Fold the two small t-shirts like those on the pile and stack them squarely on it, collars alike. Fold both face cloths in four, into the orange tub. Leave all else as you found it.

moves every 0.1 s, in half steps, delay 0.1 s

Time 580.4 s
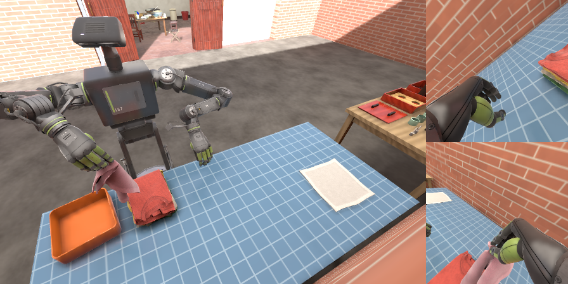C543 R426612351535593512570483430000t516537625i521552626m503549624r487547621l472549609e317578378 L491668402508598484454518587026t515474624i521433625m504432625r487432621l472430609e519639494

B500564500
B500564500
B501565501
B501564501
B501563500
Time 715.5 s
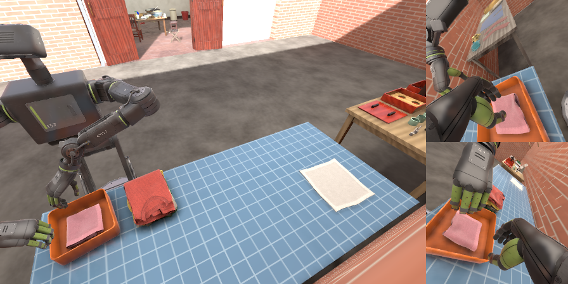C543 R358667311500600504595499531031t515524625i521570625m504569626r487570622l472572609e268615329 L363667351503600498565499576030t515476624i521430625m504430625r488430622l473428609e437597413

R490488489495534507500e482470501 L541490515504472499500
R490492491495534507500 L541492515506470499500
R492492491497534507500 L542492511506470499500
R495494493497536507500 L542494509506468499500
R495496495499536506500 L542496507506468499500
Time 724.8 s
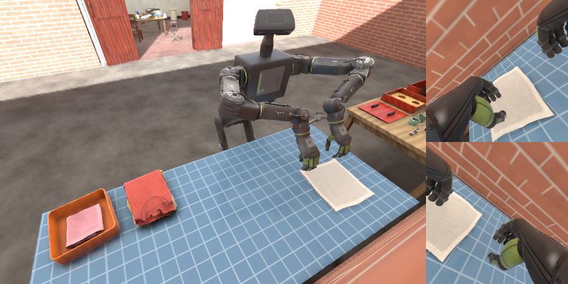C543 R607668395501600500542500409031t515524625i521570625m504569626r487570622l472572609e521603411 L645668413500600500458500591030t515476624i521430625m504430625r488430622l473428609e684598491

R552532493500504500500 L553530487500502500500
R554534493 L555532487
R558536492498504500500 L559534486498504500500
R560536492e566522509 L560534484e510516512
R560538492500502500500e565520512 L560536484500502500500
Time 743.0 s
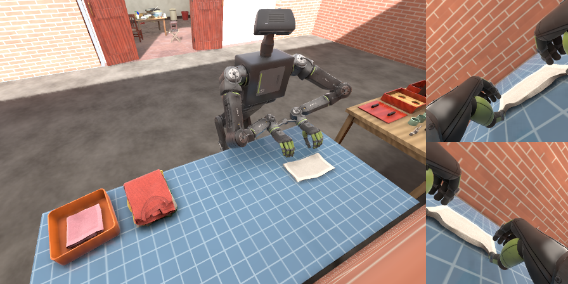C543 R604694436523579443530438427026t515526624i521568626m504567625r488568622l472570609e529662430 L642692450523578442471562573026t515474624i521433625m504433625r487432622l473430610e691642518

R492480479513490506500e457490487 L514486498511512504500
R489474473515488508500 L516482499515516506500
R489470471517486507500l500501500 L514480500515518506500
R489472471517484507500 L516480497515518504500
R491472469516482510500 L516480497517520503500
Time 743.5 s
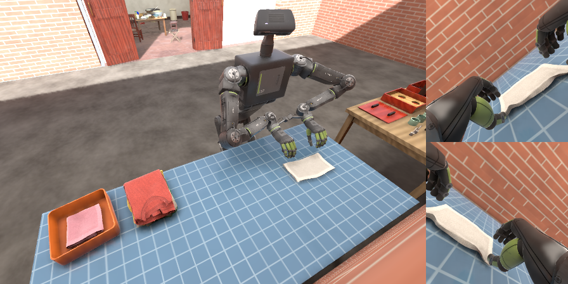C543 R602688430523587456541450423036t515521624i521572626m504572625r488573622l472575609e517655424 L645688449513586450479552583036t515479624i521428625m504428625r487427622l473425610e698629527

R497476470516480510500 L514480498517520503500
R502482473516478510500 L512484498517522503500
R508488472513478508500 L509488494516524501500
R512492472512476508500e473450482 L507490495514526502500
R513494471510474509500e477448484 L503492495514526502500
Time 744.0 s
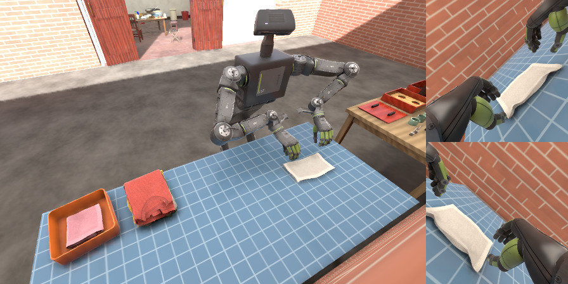C543 R603683423522594473560465428036t515521624i521572626m504572625r488573622l472575609e508642418 L648684448502593462496538593036t515479624i521428625m504428625r487427622l473425610e700617536

R515494469510472509500 L503494493514528500500e501472508
R519496466510470509500 L501496492514530498500e500480500
R519496466509468507500 L499496492513530496500e501478492
R521496466509466507500e491474495 L497496492512530496500e499470482
R521496466507466507500e504454487 L496496490511532494500e499460470
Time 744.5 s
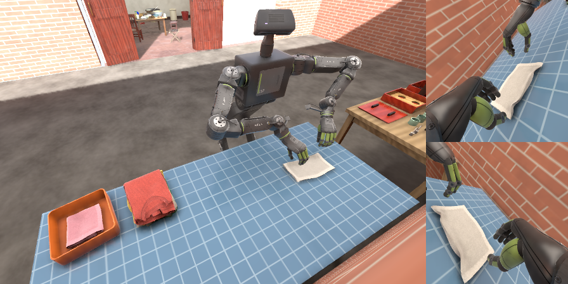C543 R608682415520597487580477445036t515521624i521572626m504572625r488573622l472575609e504630415 L649682447495597475522525594036t515479624i521428625m504428625r487427622l473425610e700609535

R519500468508466509500 L495498493511532494500e493456461
R519494468507464507500 L493494493509532494500e490438453
R518498473507466507500 L493498493509532492500e482432440
R516496477505468505500 L493498493507530493500e478434441
R512498484503474506500 L495500493505524493500e480454453
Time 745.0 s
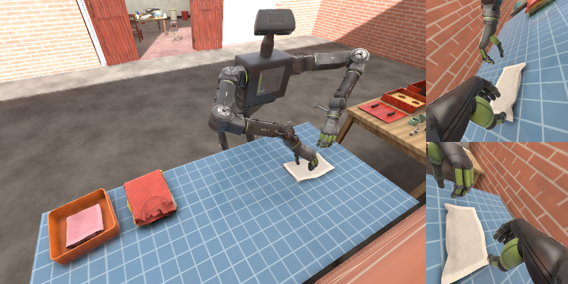C543 R613682406514599499595486472036t515521624i521572626m504572625r488573622l472575609e511614412 L647681445495599486551515585036t515479624i521428625m504428625r487427622l473425610e697594522

R510498488503478504500 L495500493503520493500e487478468
R509500490503480504500 L493502497503518495500e495500485
R509500490503478506500 L489500496503520495500
R511502494503474508500 L485502492503526493500
R518508501503470506500e538522498 L480506489503528493500
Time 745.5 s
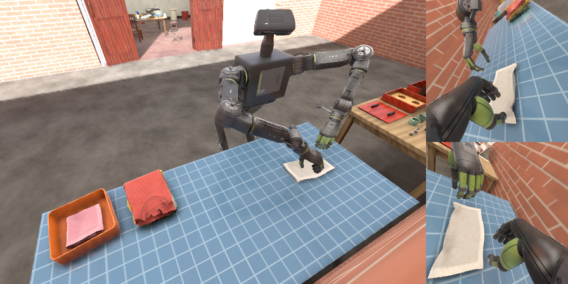C543 R616681403509599505599491493036t515521624i521572626m504572625r488573622l472575609e517614411 L645681443498599490567509573036t515479624i521428625m504428625r487427622l473425610e696595517

R530514507501470506500 L471512483503528493500e499542472
R538520512501472506500 L462516480501528494500e493540459
R545522517503474506500 L460520476499526494500
R548526522503474506500 L457522475499526494500
R547528525501476504500 L453522475499524496500
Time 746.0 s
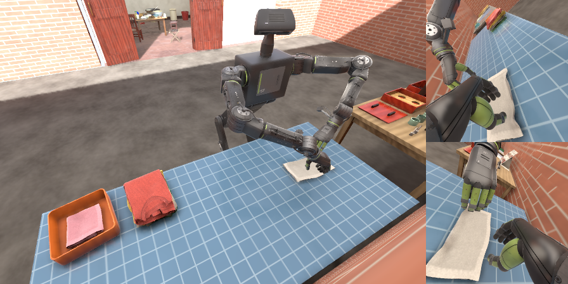C543 R626686405501600509598497519036t515521624i521572626m504572625r488573622l472575609e533621412 L637685437501600492584503554036t515479624i521428625m504428625r487427622l473425610e694604506

R546526523501478504500 L453520475499522496500
R544526521501478504500 L456520477497520496500
R534520519501484504500 L466516481497516496500
R516510512500492502500 L483510493
Le495496493
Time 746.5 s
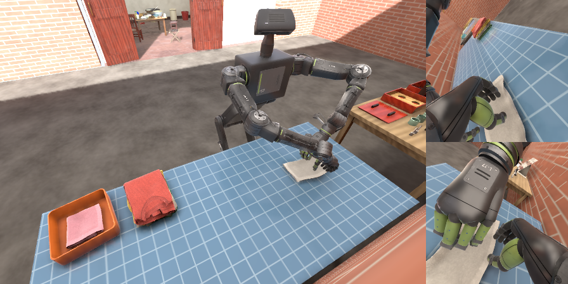C543 R637692411496599510593500537036t515521624i521572626m504572625r488573622l472575609e548627417 L626690431503599491593500537036t515479624i521428625m504428625r487427622l473425610e688609495

L498500502
hold
hold
hold
hold
L500502502
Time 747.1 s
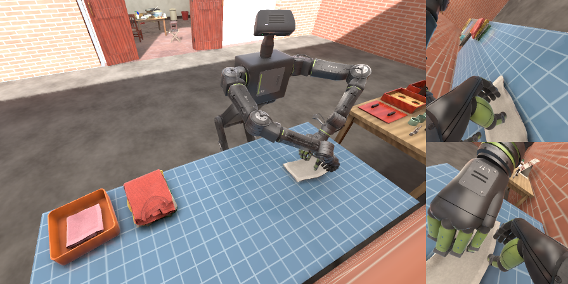C543 R637692411496599510593500537036t515521624i521572626m504572625r488573622l472575609e548628417 L626690431503599490593500537036t515479624i521428625m504428625r487427622l473425610e688608495

hold
hold
hold
R498502502 L500504500
R498508502 L500508502
R499512504 L500510502
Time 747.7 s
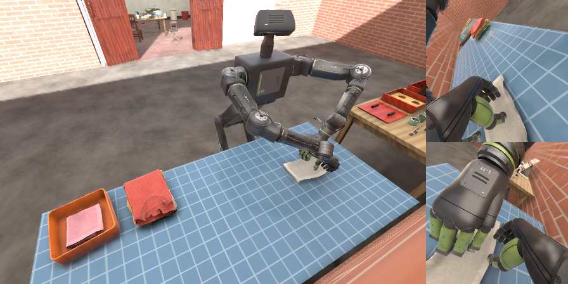C543 R636693411496599510593500537036t515521624i521572626m504572625r488573622l472575609e548628417 L627691431503599490593500537036t515479624i521428625m504428625r487427622l473425610e688609495

R499512504 L502512502
R499510504e503502504 L502512502
R499512504e503502504 L502512502
R499512504e502502502 L500512502
R499514504 L501514504
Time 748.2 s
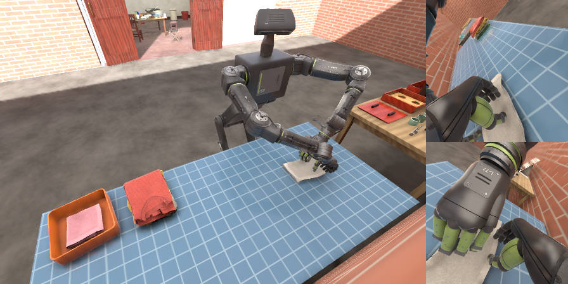C543 R636696412496599510593500537036t515521624i521572626m504572625r488573622l472575609e548629417 L627694431503599491593500538036t515479624i521428625m504428625r487427622l473425610e688611495

R501510504500500498500 L503510504
R499510504 L502510502
R499510504 L500512502
R499512504 L500512502
R499512504 L502512502
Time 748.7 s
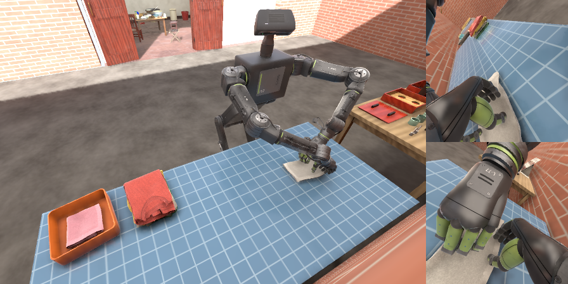C543 R637699412497599510593500537036t515521624i521572626m504572625r488573622l472575609e549631418 L628697431503599490593500538036t515479624i521428625m504428625r487427622l473425610e688613495

R498512502 L502512502
R499512504 L502512502500502498500
R499512504 L500510502
L498506502
hold
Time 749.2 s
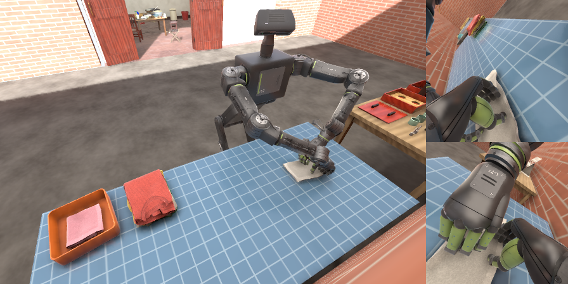C543 R637701413496599510593500537036t515521624i521572626m504572625r488573622l472575609e549633419 L629699431504599490593500537036t515479624i521428625m504428625r487427622l473425610e688614495

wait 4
L498500500
hold
hold
hold
R498504500 L498504500
R498510500 L500510500
R498514502 L500514502
R499516504 L498514502498498502500
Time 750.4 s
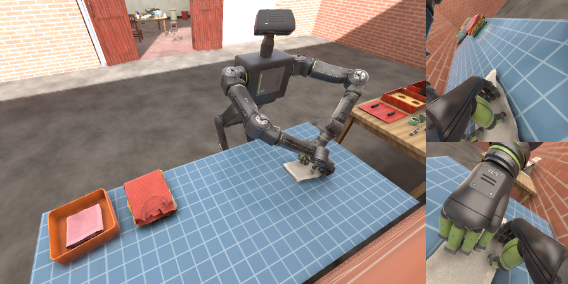C543 R637702413497599510593500537036t515521624i521572626m504572625r488573622l472575609e549634419 L629700431504599490593500537036t515479624i521428625m504428625r487427622l473425610e688616495

R498514502 L498514502
L500512502500500500500i501499501
Rt500501500 L500508502
R498508502
Rm500501501 Li500498501m500499501
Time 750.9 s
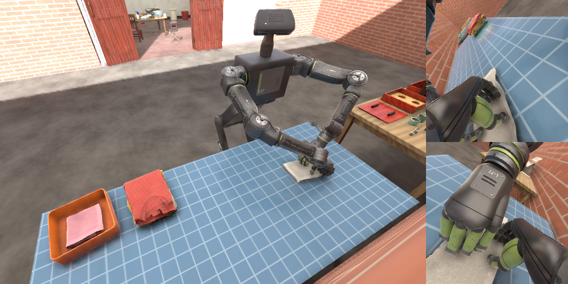C543 R637703413497599510593499537036t515521624i521572626m504572625r488573622l472575609e549634419 L629701431503599490593501537035t515479624i521429625m504428625r487427622l473425610e688617495

hold
Rm500502501 L499508504i500497501
hold
Rt500502500
hold
Li501496500
Ri500501500 Lt501500500
Rm500503501
Rt500506500i500495500m500496500r500495500l500495500 Lt500495500i500504500m500505500r500505500l500503500
Rm500495500
Ri500494500r500495500l500495500 Li500504500m500506500r500505500l500503500
Rt500505500i500494500m500495500r500495500l500495500 Lt500495500i500505500m500506500r500505500l500504500
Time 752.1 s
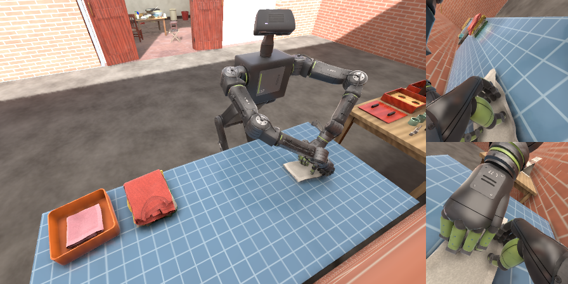C543 R637703413497599510593499537029t515525625i521568626m504568625r488568622l472571609e549634419 L629701431503599489593501538029t515476624i521431625m504432626r487431622l473428610e688617495

Rt499505500i500494500r500495500l500495500 Lm500506500r500505500l500504500
Rt499506500i500494500m500496501r500495500l500495500 Lt501495500i500505500m500506500r500505500l500504500
Rt499506499i500493499m500496500r500494500l500495500 Lt501495500i500505500m500506499r500505500l500505500
Rt500506499i500493499m500495500r500494500l500495500 Lt501495500i500505500m500506499r500505500l500505500
Rt500506499i500493499m500495500r500494500l500495500 Lt501495500i500505500m500506500r500505500l500506500
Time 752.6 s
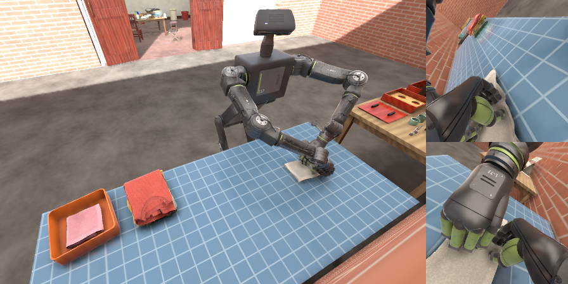C543 R637703413497599510593499537015t515530625i521560626m504562625r488560622l472563609e549634419 L629701431503599489593501537018t514471625i521437626m504439626r487439622l473434610e688617495

Rm500496500r500494500l500495500 L501508504t501494500i500506500m500505500r500505500l500506500
Rt499505500i500494500m500496500r500494500l500495500 Lt501493500i500506500m500506500r500505500l500506500
R496508501t499500500i500494500m500496500r500494500l500494500 Lt501493499i500507499m500507499r500506500l500506500
Ri500493499m500495500r500494500l501494500 Lt501497499i500508499m500507499r500506500l500506500
Ri500491498m500495500r500495499l501494500 Li500508499m500503498r500506500l500506499
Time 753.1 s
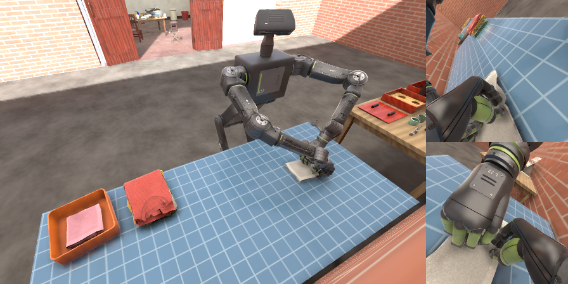C543 R637703413497599510593499537010t515531625i521556627m504556625r488551622l472555609e549634419 L629701431503599489593501537010t514468625i521442626m504444627r487447622l473444610e688616495

Ri499495499m500495500l500495500 L501508504t502489497i500505498m500504497l500505499
Rm500494500 Lt503477493i499510495m501507496
Ri499497499m500494500 Lt504467487i499515493m501510496
Rt500511497i500492497m500498498 Lt505467485i499516492m501511495
Rt501523493i499485494m500495496 Li499516493
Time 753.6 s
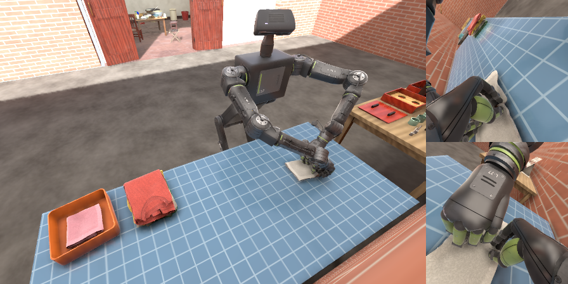C543 R637703413497599510593499537008t516529625i521553626m504551627r488547621l472549609e550634419 L629701431503599489593501537002t513463624i521445625m504446626r487450623l473450609e688616495

Rt503534487i498481492m501492495 Lt505470486
Rt503535486i497482492
L501510504l500501500
Ri497481491m500492496 Li500517493
Rt502534485i496480491m500491496 L499508504
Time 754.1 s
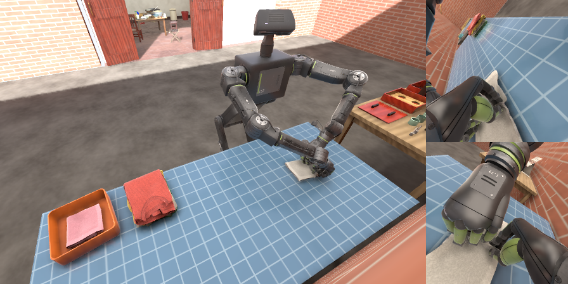C543 R637703413497599510593499537002t517533625i522550626m505551625r488547621l472549609e549634419 L629701431503599489593501537002t513462624i520445625m504446626r487450623l473450609e688617495

Lt505470486r501503499
Lm500512495
Rm500490495
hold
hold
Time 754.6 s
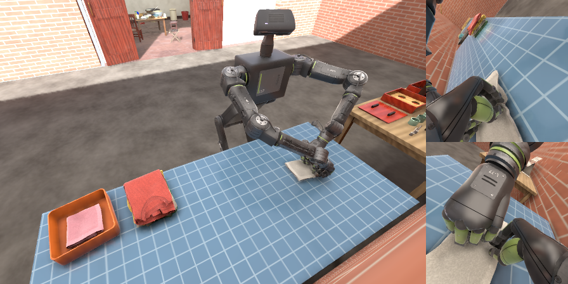C543 R637703413497599510593499537002t517534625i522551626m504550625r488547621l472549609e549634419 L629701431503599489593501537000t514462624i524448625m502447626r487451623l473450609e688616495

Lt505469485
hold
hold
R498508500
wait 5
R498498502 L499498506
R498486502 L501488506
R498478500 L501480504t505469486
R498474500 L498474502
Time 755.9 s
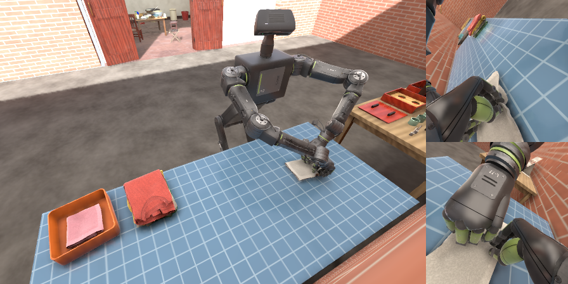C543 R637700413496599510593500537001t517534625i523551626m504550625r488547621l472549609e549632418 L629698431503599490593501537000t513461624i524447625m502447626r487451623l473450609e689615496

R498474500 L498474502i495515493m503511494
R498474500 L498474502i495516493m503512494
R498474500 L498476502
R498476500 L498478502
R500486500 L498486500
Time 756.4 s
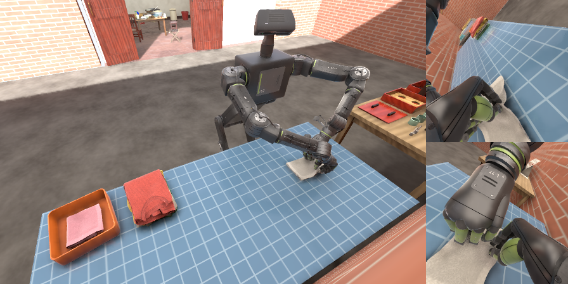C543 R637693413497599510593500537001t517534625i523551626m504550625r488547621l472549609e547629417 L629691431504599490593501537000t511461624i517447625m505447627r487451623l473450609e690611497

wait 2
R498500502
hold
R498500500 L498500502
R498492500e502502500 L498492502e500488498
R498474500e499476494 L498474502
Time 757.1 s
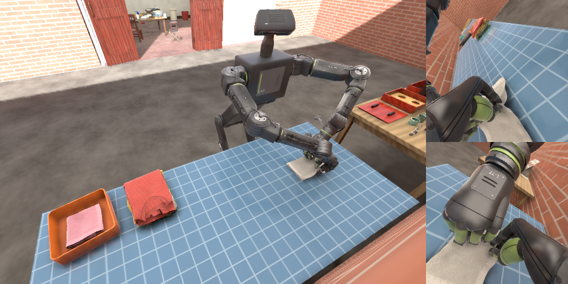C543 R637692413496599510593500537001t517534625i523551626m504550625r488547621l472549609e547628417 L629691431503599490593501537000t512461624i518447625m505447627r488452622l473450609e690610497

R498460500e497466492 L498458500
R498452502 L500454500
R498452502 L500454500
R498456502 L500456500
R500454502 L500456500
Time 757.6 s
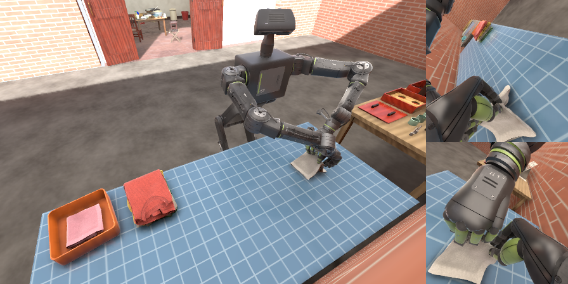C543 R637681413497599510593500537001t517534625i523551626m504550625r488547621l472549609e545621415 L629679431503599490593501537000t512461624i518447625m505447627r488452622l473450609e691604499

R498454502 L498456500
R498450502 L498450500e499472506
R498442502 L498440500e500466510
R498434502 L500434500e500468512
R498432502 L500432502e500472512
